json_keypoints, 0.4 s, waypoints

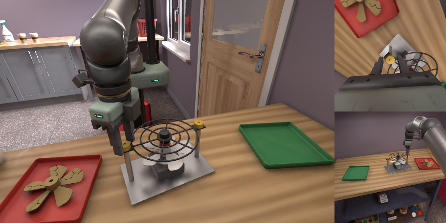R 740 -80 987, 0 0 -100, -82 58 0, 40. Base. Camera 1082 -63 1258, -84 22 -50, 27 96 -3
{"arm": {"points": [739.5, -80.4, 1107.2, 764.5, -97.7, 987.3, 715.2, -63.1, 987.2]}, "base": [0.0, 0.0, 0.000]}

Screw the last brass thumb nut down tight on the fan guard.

{"arm": {"points": [738.0, -80.2, 1125.6, 763.0, -97.7, 1005.7, 713.8, -62.8, 1005.5]}}
